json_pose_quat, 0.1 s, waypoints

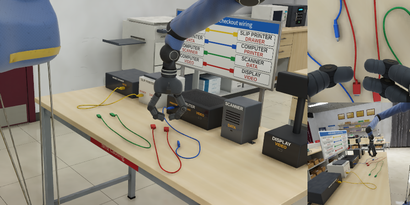R 571 -281 886, 0 1 -100, -61 79 0, 14, tips 0 -19 158, 15 17 160, -15 17 160. Base. Camera -563 -1204 1426, 72 63 -31, 67 -74 4
{"arm": {"position": [0.571, -0.281, 0.886], "rotation": [0.002, -0.321, 0.947, 0.002], "gripper": 0.014, "thumb": [0.000, -0.019, 0.158], "index": [0.015, 0.017, 0.160], "middle": [-0.015, 0.017, 0.160]}, "base": [0.000, 0.000, 0.000]}

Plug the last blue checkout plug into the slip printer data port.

{"arm": {"position": [0.551, -0.305, 0.864], "rotation": [0.001, -0.387, 0.922, 0.003], "index": [0.015, 0.018, 0.160], "middle": [-0.015, 0.016, 0.160]}, "base": [0.000, 0.000, -0.001]}
